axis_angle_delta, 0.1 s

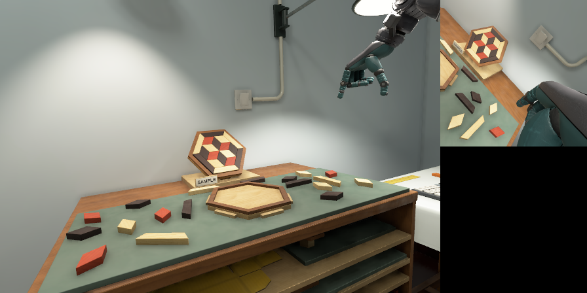R 699 -252 1121, 0 0 -100, 100 0 0, 65, tips 15 -10 122, 16 103 119, 6 37 90, -9 33 85, -20 35 78. Base. Camera 389 453 1077, 82 -56 -13, -57 -82 -6

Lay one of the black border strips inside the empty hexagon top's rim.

position: 0.0 0.0 0.0; gripper: 6.5; thumb: 0.0 0.0 0.0; index: 0.0 0.0 0.0; middle: 0.0 -0.1 -0.3; ring: 0.0 -0.1 -0.7; little: 0.1 -0.3 -0.6
